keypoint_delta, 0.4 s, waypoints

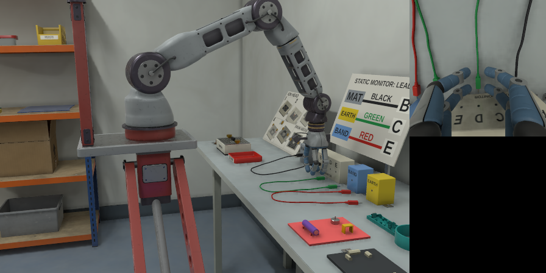R 405 426 1426, 1 100 0, -14 0 99, 24, tips 18 -20 147, 18 20 147, -18 20 146, -18 -20 147. Base. Camera 467, 0 20 98, 100 2 0

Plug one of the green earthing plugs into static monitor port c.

R502528501499499504500499495t500499500i500500499m500500500r500500500 B500500500
